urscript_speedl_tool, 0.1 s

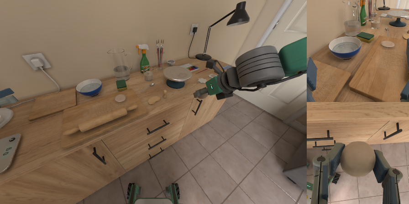R 213 290 349, -15 82 55, 97 0 26, 41. L -507 239 287, 57 7 82, 81 -19 -55, 116. Base. Head 0 44. Camera 625, 0 70 72, 100 0 0

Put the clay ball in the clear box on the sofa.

speedl(in_tool([0.000, 0.000, 0.000, 0.00, 0.00, 0.00]), a=5) # right
rq_move(167) # right
speedl(in_tool([0.000, 0.000, 0.000, 0.00, 0.00, 0.00]), a=5) # left
rq_move(0) # left
set_base([-0.163, -0.072, -0.62])
set_head([0.00, 0.00])
